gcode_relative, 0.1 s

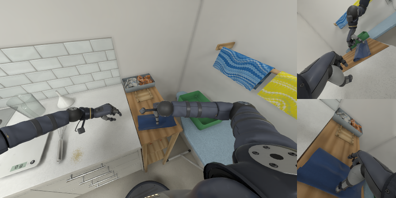R 483 -210 951, 0 0 -100, 97 -24 0, 70, tips 15 -11 124, 16 105 124, 6 43 75, -10 40 67, -21 38 62. L 538 28 975, 4 -50 -87, -7 86 -50, 18, tips 15 -24 124, 15 -70 125, 6 -44 74, -10 -40 66, -22 -39 60. Base. Head -20 46. Camera 126 -28 1511, 66 -24 -72, -34 -94 0

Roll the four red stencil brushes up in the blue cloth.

T1 G91 G1 X-0.1 Y-3.1 Z0.0 A0.0 B0.0 C0.0 S53.7
T1 M100 (index) 0.0 -2.6 0.2
T2 G91 G1 X0.0 Y-3.0 Z0.9 A0.6 B0.3 C1.5 S39.0
T2 M100 (thumb) -0.1 4.6 0.0
T2 M100 (index) 0.1 -4.7 0.0
